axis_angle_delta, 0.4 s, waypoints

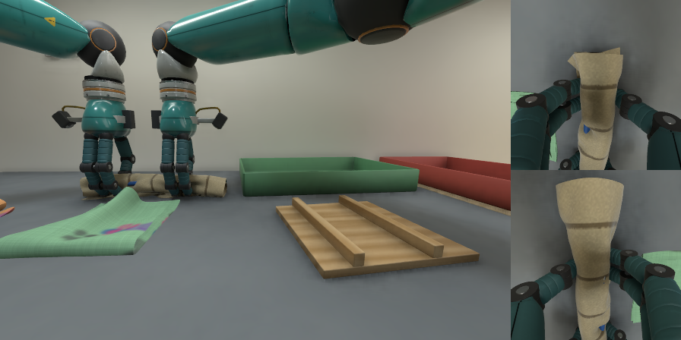R 558 133 20, -1 1 -100, -100 -7 0, 23, tips 0 -24 146, 12 16 148, -12 16 147. L 554 256 21, -1 0 -100, 100 6 -1, 25, tips 0 25 146, 12 -16 147, -12 -17 147. Base. Head 0 10. Camera 180 0 114, 98 0 -17, 0 -100 0

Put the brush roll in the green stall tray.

right position: 0.1 0.0 1.2; rotation: -0.55 0.83 -0.12 0.2; gripper: 0.0; thumb: 0.0 0.6 -0.2; index: 0.0 -0.5 -0.2; middle: 0.0 -0.5 -0.2
left position: 0.1 0.0 1.2; rotation: 0.00 0.94 0.35 0.1; gripper: 0.2; thumb: 0.0 -0.8 -0.2; index: 0.0 0.7 -0.3; middle: 0.0 0.6 -0.2
base: 0.0 0.0 0.0
head: 0.0 0.1
